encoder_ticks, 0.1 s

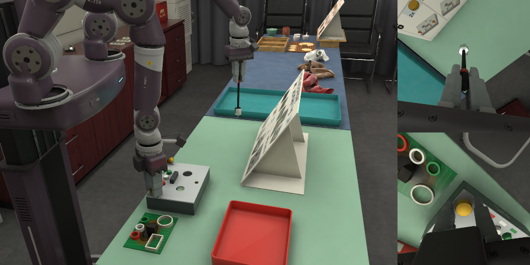R joints -15 29 62 96 -3 -7 156, 288 -124 867, -1 0 -100, -68 73 1, 32. L joints 21 36 27 72 0 44 95, 496 358 1037, 0 0 -100, -89 -45 0, 13. Torso joints 841. Base. Camera 558 -917 1451, -15 88 -45, 99 15 -3
1873,2382,2755,3137,2012,1968,3821,32,2290,2463,2354,2873,2050,2549,3134,13,841,0,0,2048

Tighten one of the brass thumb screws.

1873,2383,2756,3136,2015,1967,3818,40,2290,2463,2353,2873,2050,2550,3134,0,841,0,0,2048
